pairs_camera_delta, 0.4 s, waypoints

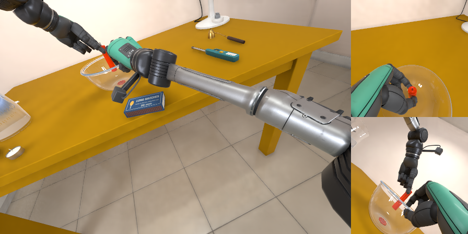R -176 -162 457, -36 2 93, -65 -72 -23, 0, tips 15 42 123, 15 61 126, 7 44 65, -10 41 58, -21 41 52. L -255 -234 501, 72 46 52, 34 41 -85, 7, tips 15 -31 124, 15 -63 125, 7 -45 65, -10 -42 58, -22 -41 53. Camera 993, -24 -71 -66

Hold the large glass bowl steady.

R: position x=+1 y=+0 z=+0 thumb thumb_x=+0 thumb_y=+3 thumb_z=-1 index index_x=+1 index_y=-7 index_z=-2 middle middle_x=+0 middle_y=+0 middle_z=+0 ring ring_x=+0 ring_y=+1 ring_z=-1 little little_x=+1 little_y=+0 little_z=+0 | L: position x=+11 y=+34 z=+31 rotation rx=+2.5 ry=-0.1 rz=-0.8 grip=-7 thumb thumb_x=+0 thumb_y=-6 thumb_z=-2 index index_x=+1 index_y=+7 index_z=-2 middle middle_x=+0 middle_y=+0 middle_z=+0 ring ring_x=+0 ring_y=+0 ring_z=+0 little little_x=+0 little_y=+0 little_z=+0
